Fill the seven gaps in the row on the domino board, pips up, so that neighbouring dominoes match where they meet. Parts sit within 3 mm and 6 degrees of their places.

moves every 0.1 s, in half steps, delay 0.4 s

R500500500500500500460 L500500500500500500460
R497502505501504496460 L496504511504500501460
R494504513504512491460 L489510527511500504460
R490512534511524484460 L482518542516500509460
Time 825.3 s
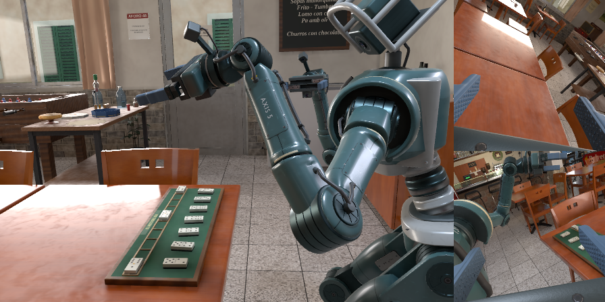C513 R551522544456507410411507544110e598589601 L461513452412522543534466588110e534559388

R485524560516534475460 L480524553520502510460
R487538580516540468462 L481530561524508510465
R493548589518544466500 L482532565529512511500
R499550588518544466500e566470536 L484536566529516511500
R502554587518544466500 L486540566528522509500
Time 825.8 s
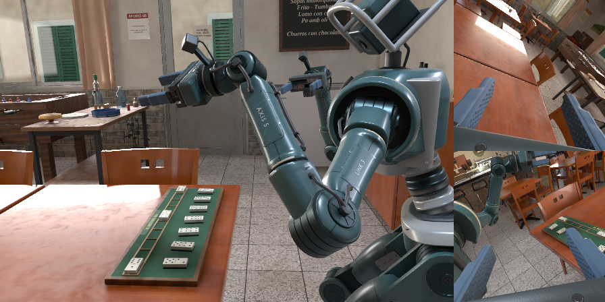C513 R548525553441522422423515562069e603584609 L457517462412511546537456582066e533562390

R504556583518542468500 L491544561525528505500e514550530
R505556580518542468500 L496546556523534502500e518524507
R505546566515536473500 L500538543518532499500e513494485
R502532544511524482500 L503524524511524496500e507472472
R503524528508516486500 L505516515507520497500
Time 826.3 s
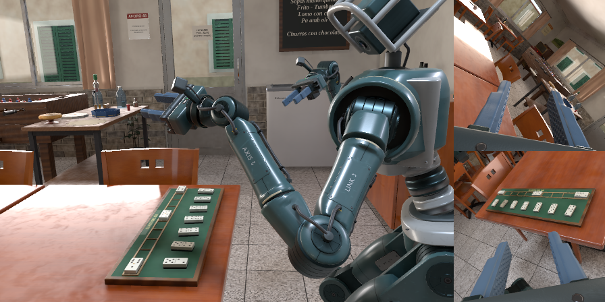C513 R549538575428551452457521588044e621576618 L454526478421493561553442562044e534578399

R503520524508514488500 L505516515506518497500
R503520524508516488500 L510514520506520497500e492404449
R503520526506516489500 L507514517506518497500e486348439
R505520526506516489500 L502516508505514495500e480336459
R505522524508516488500 L505516503505516495500e486386482
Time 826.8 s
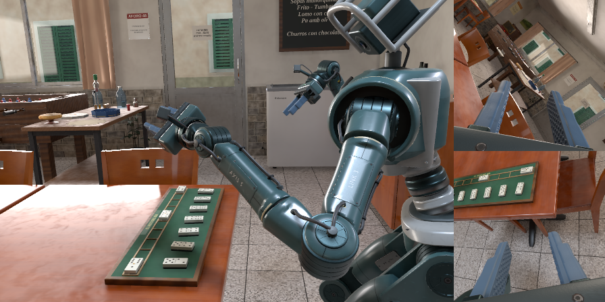C513 R550548588431568476484517597044e629570621 L455534486438486577564434539044e536570393

R505524524508516486500 L509516502503520493500
R505522524508516486500 L513518506503522493500
R505520524506516489500e514474508 L512520508503520493500
R506524523507520484500e521454514 L518530509500526490500
R511530524512528479500e514440520 L529540511497538486500
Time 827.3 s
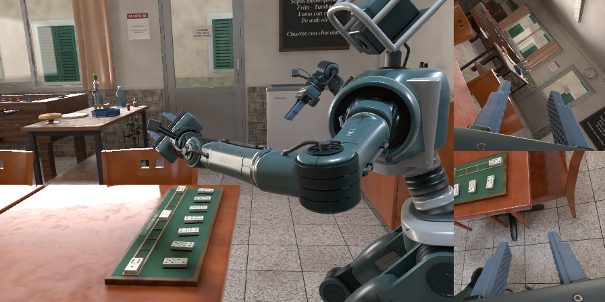C513 R551554595437577491501512599044e632566623 L457538488451485586566429525044e532539384

R514528518512526479500e503446518 L534552518488542482500
R513518506508516486500e500466510 L532560530476536480500
R510510500503508493500e501484504 L528562541464528482500
R506504499e500494500 L524564548457520486500
Re500498500 L518564553451512487500
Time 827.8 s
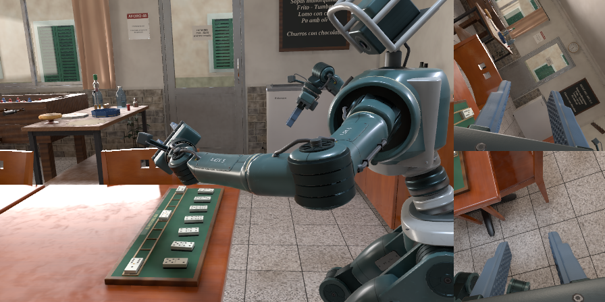C513 R553560600450586511523501597044e635554627 L463549492478494597562422509044e530541386

R500500498500500500500 L517564556447504488500
L515560556446494492500
R500500500 L514554554446488496500
L512552553449482498500
L512552553447476500500
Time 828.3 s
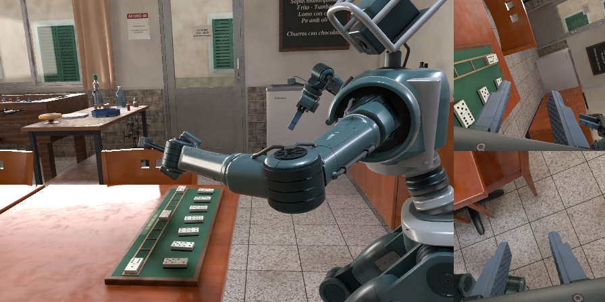C513 R554561600452587512525500597044e635552628 L469564504494533594555423531044e520544394

L514552554446470504500
L516550552447462510500
L518546550450458514500e444486625
L521542545454456515500e455488635
L522536539458458516500e469492636
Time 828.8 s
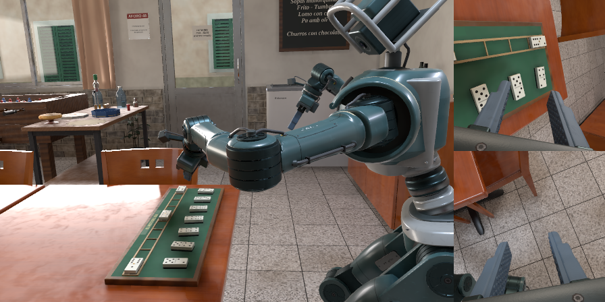C513 R554561600452587513525500597044e635552628 L474581521477578558543454578044e505540412

L522530528466464515500e484498617
L518524519476472513500e495500593
Re496504501 L512516512483482509500e500496565
L510510508489490506500e500486545
Re498504500
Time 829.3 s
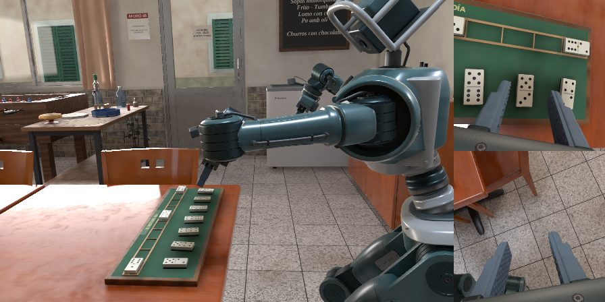C513 R554561600452587512525500597044e636551627 L479590530453587516516490598044e495537447

L500500502498498500500
hold
hold
L496510499
L491522496
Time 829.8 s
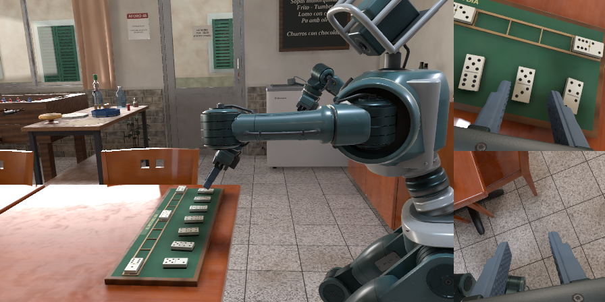C513 R554561600452587512525500597044e635552628 L481592532447585503507500600044e495535457

L483540495
L479548496500502500500
L483540495
L491524498500502500473
L496510499
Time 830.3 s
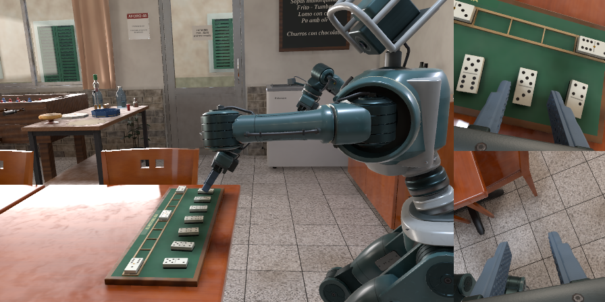C513 R554561600452587512525500597044e636552627 L478599532447585503507500600044e495537457

L498504500
hold
hold
hold
hold
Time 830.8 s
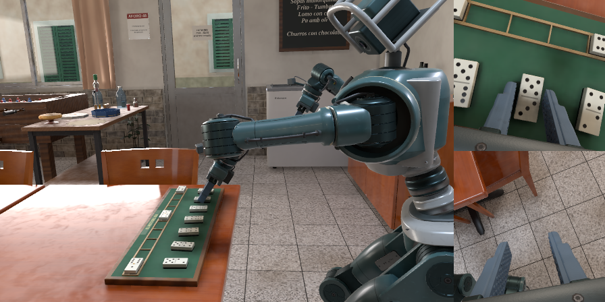C513 R554561600452587512525500597044e636552627 L476604531447585504508500600024e495541456

L500502500500500500490
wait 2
L500486500500502500500
L500470500500508500500
L493462497500526500500
L488468492500544500500
L481482485500554500500
L472494479500558500500
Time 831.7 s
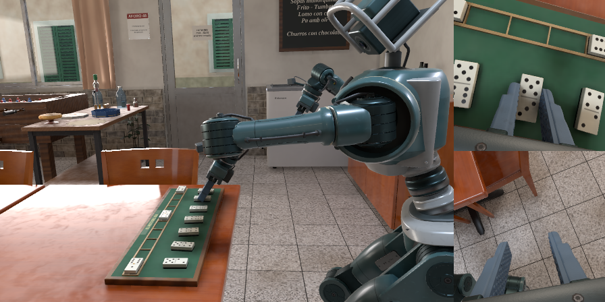C513 R554561600452587512525500597044e636552627 L476601531448585505511500599024e495539455

L466498474500558502500
L466498472500558502500
L466500472500560500500
L464500470500560500500
L464500470500560502500
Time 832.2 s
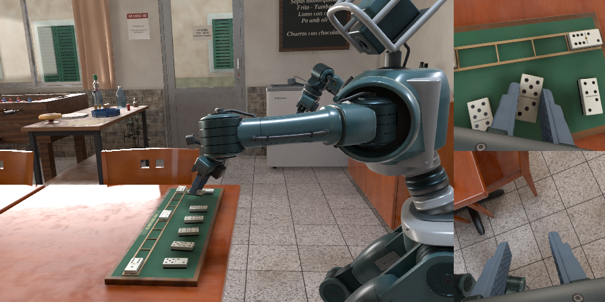C513 R554561600452587512525500597044e636552627 L470596527456585530556500583024e496536436

L466500470500560502500
L468504472500560502500
L470506473500560502500
L477510478500556502500
L483512485498550502500
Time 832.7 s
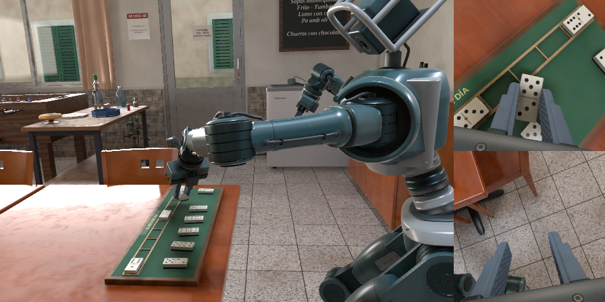C513 R554561600452587512525500597044e636552627 L461596519479585549591499540024e499536423

L490510492498534500500
L497506496500518500500
L500502500500508502500
hold
hold
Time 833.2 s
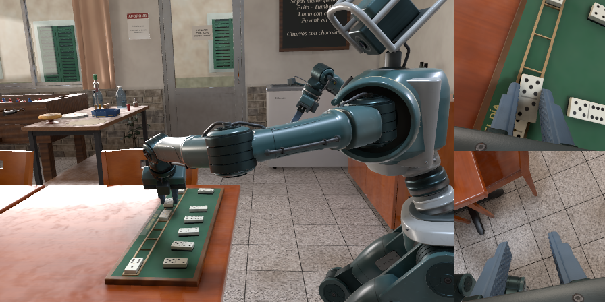C513 R554561600452587512525500597044e636552627 L455599513504584554600499494024e499540425

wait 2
L500504508500502500500
L501506516
L501508518500502498500
L502510512500502500500
L501512506
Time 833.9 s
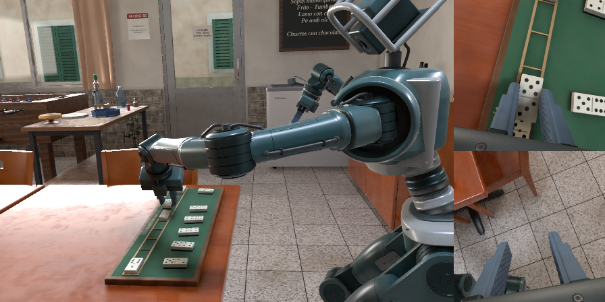C513 R554561600452587512525500597044e636552627 L455599514504584554600500491024e499541426

L500512502
L498512500
L500510500
L500508500
L500510500
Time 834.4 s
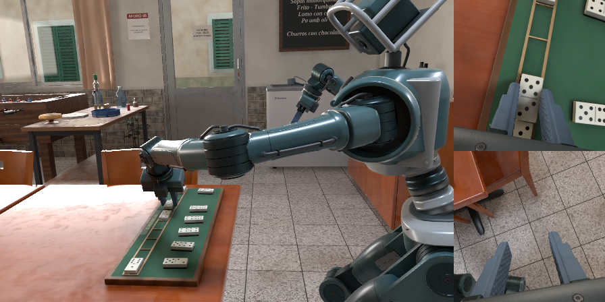C513 R554561600452587512525500597044e636552627 L455602517505584554600500490024e498543429

hold
hold
L500500500500500500500
hold
hold
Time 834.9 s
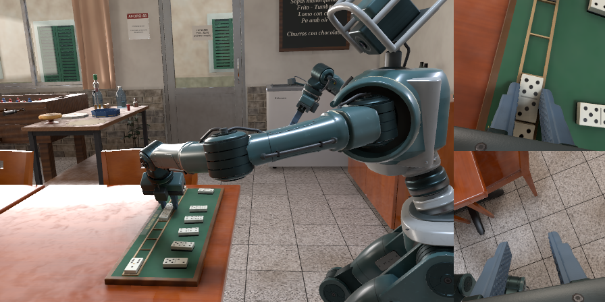C513 R554561600452587512525500597044e636552627 L455603517505584554600500490024e498543429

hold
L500502500500500500510
L500502500500500500509
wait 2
L500500500500500500511
L500484500498498500500
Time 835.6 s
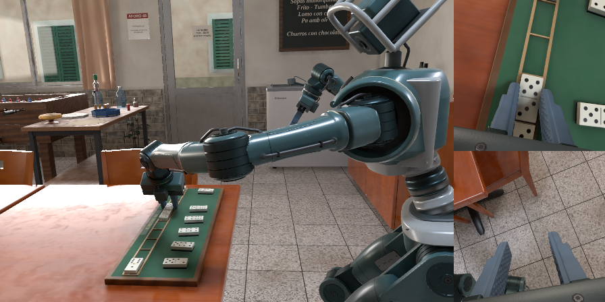C513 R554561600452587512525500597044e636552627 L455603517505584554600500490030e498543429

L502464502498494500500
L505452507500480500500
L509454513502462500500
L519470527502450500500
L532488541500444500500
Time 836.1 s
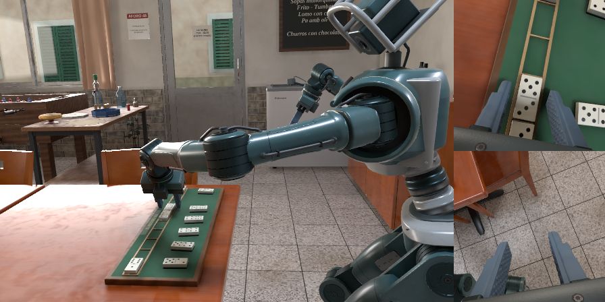C513 R554561600452587512525500597044e636552627 L455600517504584553600500492044e498541428

L540498549502444500500
L543498553502442500500
L543500553502442498500
L543500553502442498500
L545500553502442498500
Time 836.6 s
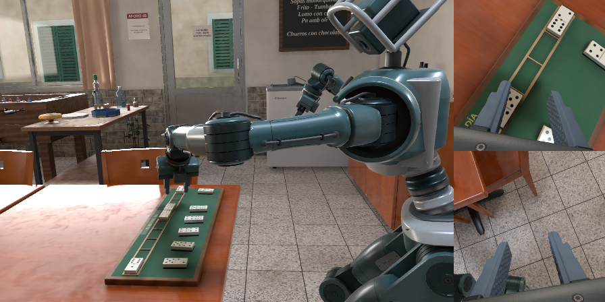C513 R554561600452587512525500597044e636552627 L462593525480584550593501536044e498534428

L545500553502442500500e491498591
L542504549502442500500e498502598
L542506547500442500500e504504605
L534512538500446500500
L526516530502452500500
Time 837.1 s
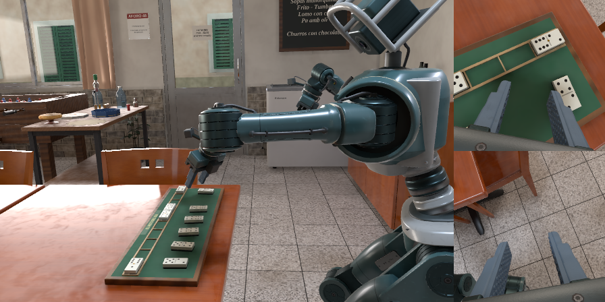C513 R554561600452587512525500597044e635552628 L474593539458584534562500578044e494533447

L518514517502466498500
L510508508500480500500
hold
L500502500500498500500
hold
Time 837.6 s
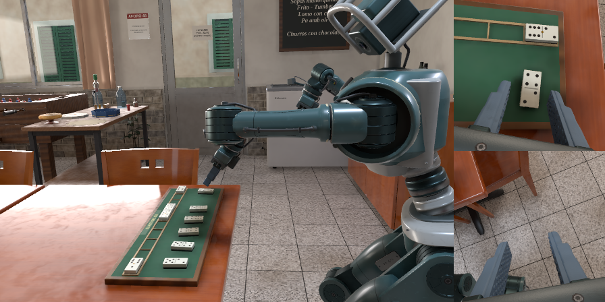C513 R554561600452587512525500597044e635552628 L482596549447584511521500598044e497536470

L500500500
hold
L498504500
L492510502
L484522503
L480530504500502500500
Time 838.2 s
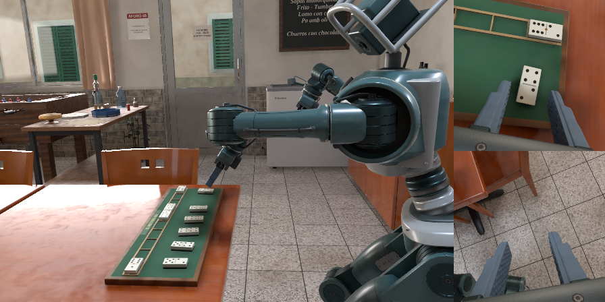C513 R554561600452587512525500597044e635552628 L482597549446584509517500599044e497536471

L482526503
L488516502500502500473
L494508501
L496504501
L498502500
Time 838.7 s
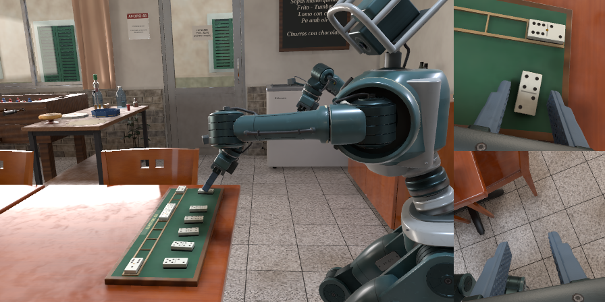C513 R554561600452587512525500597044e635552628 L479602550446584510518500598044e497539472

hold
hold
L500484500500502500500
L499468496500508500490
L495460485500524500500
L487468466500540500500
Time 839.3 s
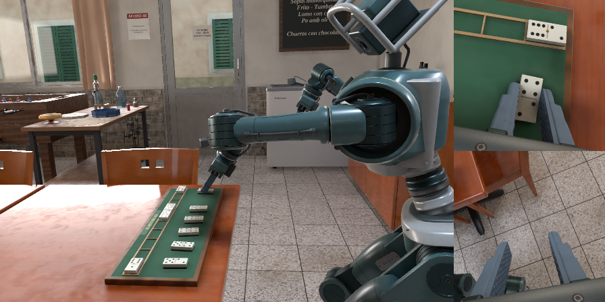C513 R554561600452587512525500597044e635552628 L478603550446584510518500598024e498540472

L473480434500550500500
L466494407500554500500e494484352
L460498389500556500500e509484344
L459500384500554500500e526488346
L460502386498552500500e537492363
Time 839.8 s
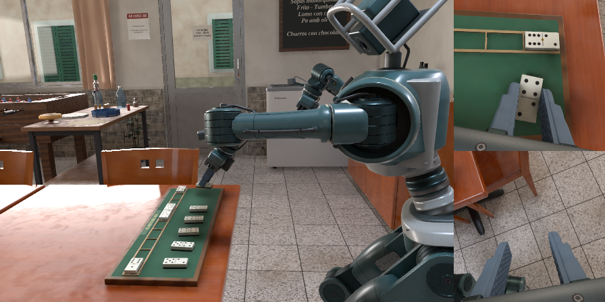C513 R554561600452587512525500597044e635552628 L476596545450584521539500592024e494535455

Re502496502 L460500389498550500500e544486388
L462500397498548500500e544490410
L465500401498546502500e541504427
Re496506499 L465502401498546502500e538508442
L467504402498548500500e531516459
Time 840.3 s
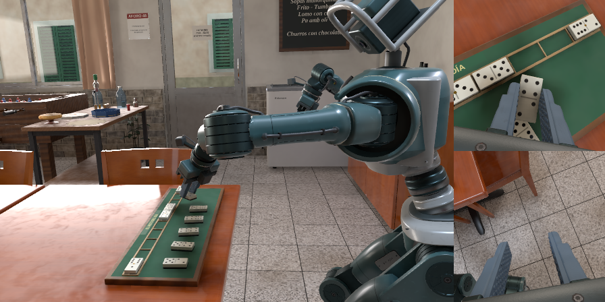C513 R554561600452587512525500597044e636551627 L465595515467584543579500561024e502531417

L468506406498550500500
L474510415498550500500
L479514435500546500500
L488512460500534500500
L494506481500520500500
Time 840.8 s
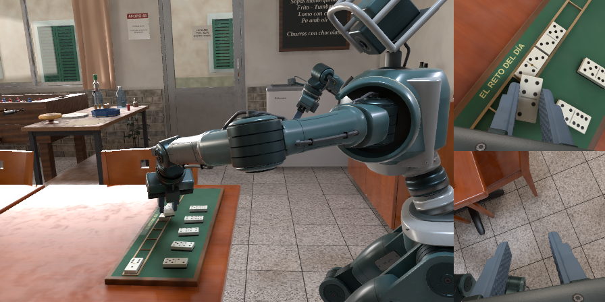C513 R554561600452587512525500597044e635552628 L455596488488584553598500522024e511534402

hold
L500502498
hold
hold
hold
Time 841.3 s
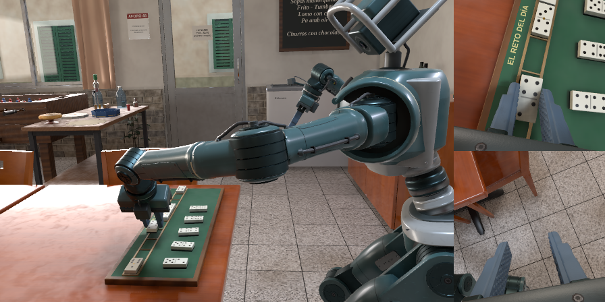C513 R554561600452587512525500597044e635552628 L451598475505584555600500492024e510536404

L500502508500502500500
L499506515
L501508514498502500500
L500510508
L501512504
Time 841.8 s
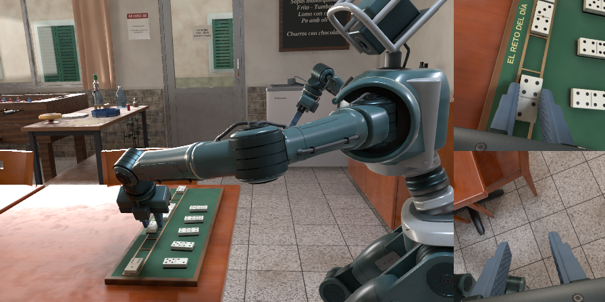C513 R554561600452587512525500597044e635552628 L451598475505584554600500491024e510537404

L500512502
L500512500
L500510500
L500510500
L500508500
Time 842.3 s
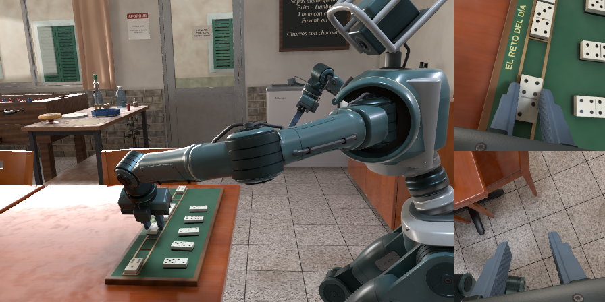C513 R554561600452587512525500597044e635552628 L451602478506584554599500490024e508538406

hold
hold
L500504500500500500510
L500504500500500500509
hold
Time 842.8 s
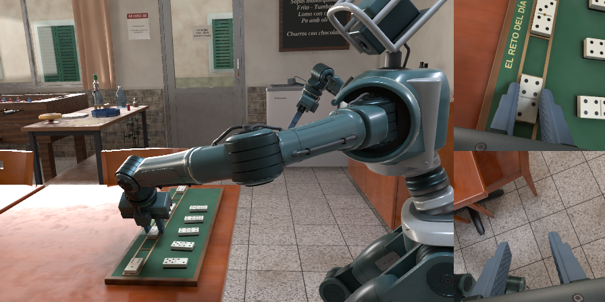C513 R554561600452587512525500597044e635552627 L451603478506584554600500490024e508538406

hold
L500490500500500500511
L500470500500496500500
L502454500500484500500
L506452499500468500500
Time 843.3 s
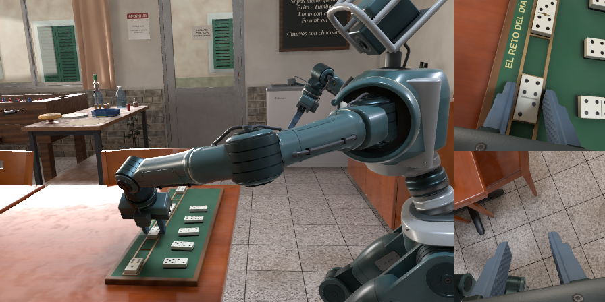C513 R554561600452587512525500597044e635552627 L451603478506584554600500490033e508538406

L512466500498454498500
L520484500498446498500
L526496499500444498500
L530500498500444498500
L532500498499444496500
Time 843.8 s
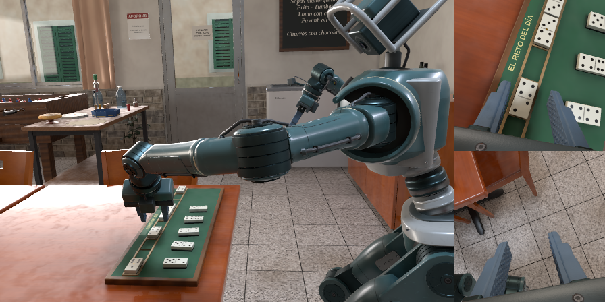C513 R554561600452587512525500597044e635552628 L453594477494585553599499512044e513534400

L532500498499442496500
L532500496500442498500
L532500496500442498500e503494495
L532500496499442496500e493494505
L532500498499444496500e486498513
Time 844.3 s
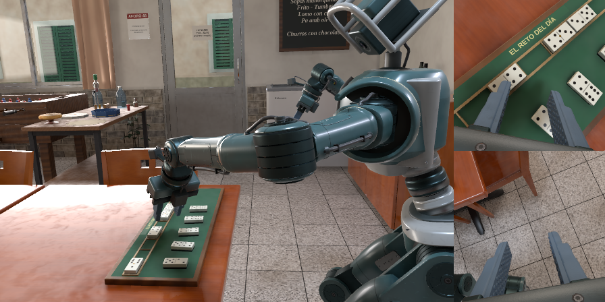C513 R554561600452587512525500597044e635552628 L461593477470586541579499561044e520533393

L532504498499444496500e481498520
L530504496500442498500
L526508497498444498500
L522514496497448496500
L516512497500462498500
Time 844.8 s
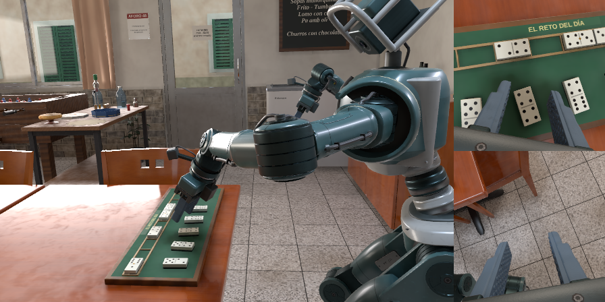C513 R554561600452587512525500597044e636552627 L470594476455587520537499593044e518532395

L510508498500476500500
L504504499500488498500
hold
L500500500500500500500
hold
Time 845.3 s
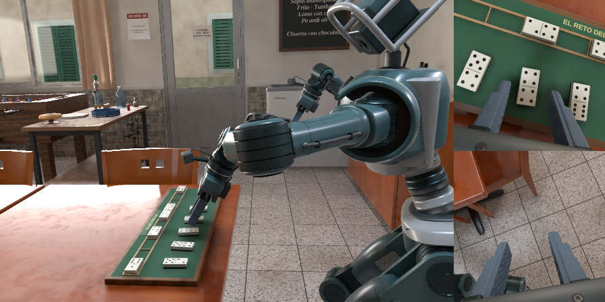C513 R554561600452587512525500597044e636552627 L475596475451587499498500600044e511533402

hold
L496508501
L490514500
L484524501500502500500
L482532501
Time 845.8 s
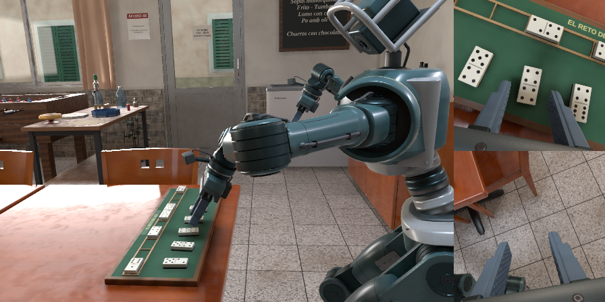C513 R554561600452587512525500597044e636552627 L475596475452588498496500600044e511533403

L484526501
L492516500500500500473
L496508501
hold
hold
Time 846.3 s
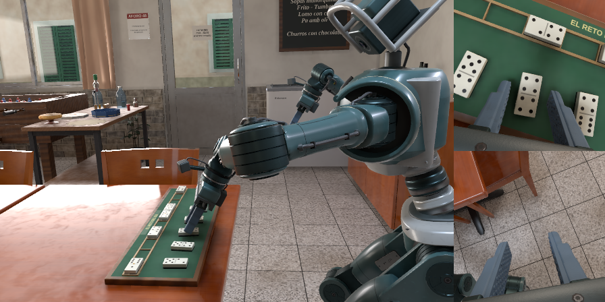C513 R554561600452587512525500597044e636552627 L471602475452588498497500600044e510535404

hold
L500484500500504500500
L498468500500508500500
L494462503500524500490
L493468507500540500500e521484472
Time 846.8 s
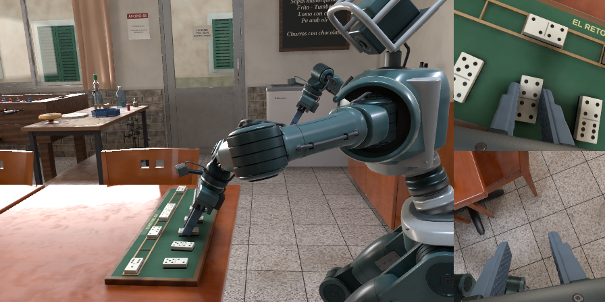C513 R554561600452587512525500597044e636552627 L471603475452588499497500600024e510536404

L486480511500550500500e519488474
L478494514500554500500e517496481
L473500517500556502500e513500483
L473498517500556502500e506500491
L473498519500556502500e501498496
